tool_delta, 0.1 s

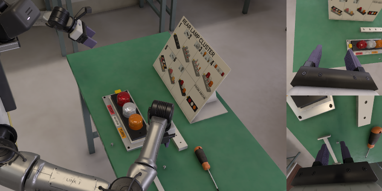R 75 1051 812, 0 100 0, 96 0 29, 35. L -218 917 1285, 71 69 13, 19 0 -98, 66. Base. Camera 1979, 1 70 71, 100 -1 0

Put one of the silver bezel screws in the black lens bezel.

R461508517500500502500 B500500500
